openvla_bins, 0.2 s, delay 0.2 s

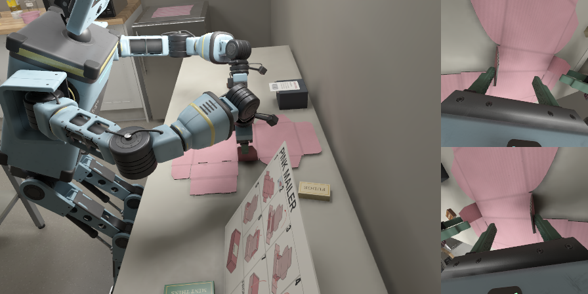R 75 -28 1105, 8 44 89, 2 89 -45, 80. L 78 -136 1261, 7 99 12, -6 12 -99, 80. Base. Camera 1537, -9 -82 -57

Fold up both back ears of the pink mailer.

129 134 142 121 129 128 130 130 144 129 135 128 128 130 128 128 128
